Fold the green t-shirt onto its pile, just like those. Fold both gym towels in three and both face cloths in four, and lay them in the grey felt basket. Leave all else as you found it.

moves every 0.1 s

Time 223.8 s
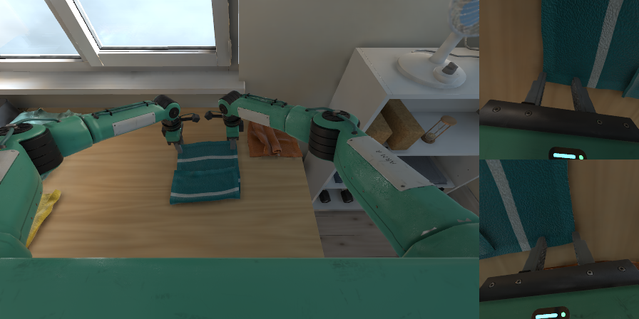C556 R494674389500600500495500600042e556590324 L437674384500600500505500400041e387587312 E500554

R502508499 L501507499
R501508498 L501508499
R501507498 L501507499
R501507498 L501506499
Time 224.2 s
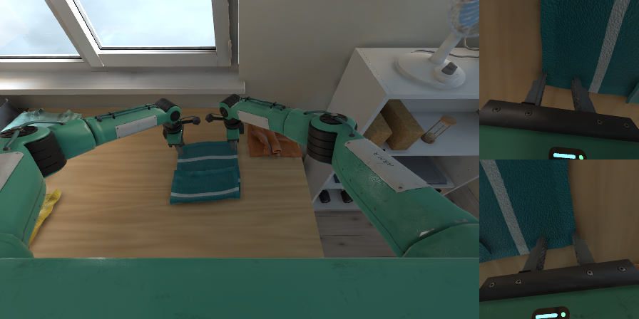C556 R495677390500600501496499600042e554592324 L437678385500600501506501400041e388589313 E500554

R501506498
R501504498 L501505499
L501504499
L501503499
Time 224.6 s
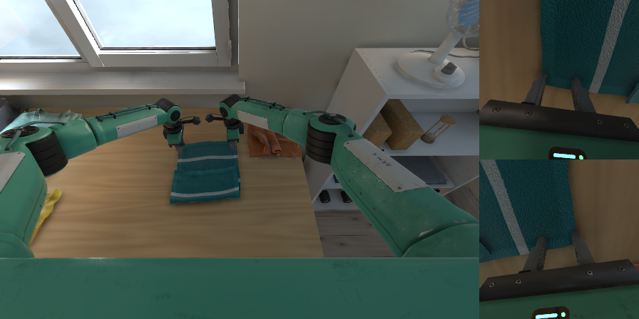C556 R495677390500600501496499600042e554592324 L437678385500600500506500400041e388589313 E500554

R501503498
R501502498500500500490 L501502498500500500492
R501502497500500500490 L501502497
R501502496500500500494 L501502496500500500490
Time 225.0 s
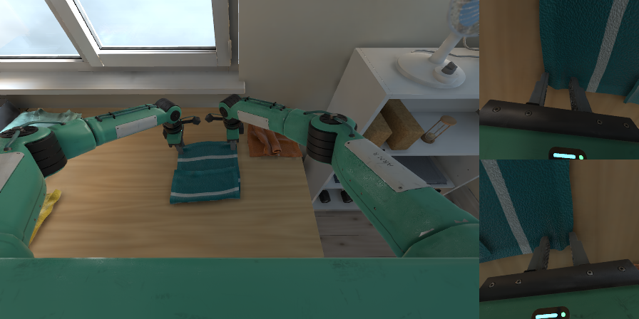C556 R494677389500600501496499600027e554592324 L438678384500600500506500400028e388589313 E500554

R501503495 L500502495
R501502494500500500493 L500502494500500500490
R502502494 L500503494500500500490
R502503495500500500493 L500503495500500500496
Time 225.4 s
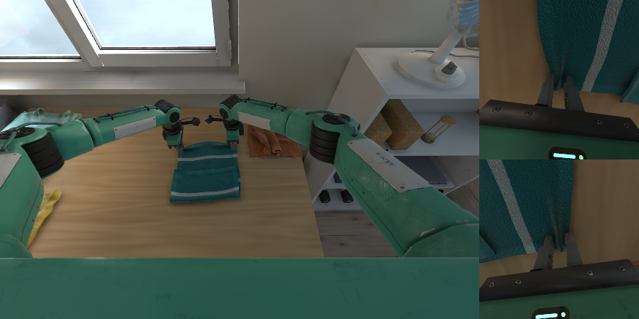C556 R494677388500600501496499600013e556592324 L437678383500600500506500400014e387589312 E500554

R501502494 L500502494
R501503494500500500494 L501503494500500500493
R502503493500500500494 L501503493500500501493
R502502493 L500503493
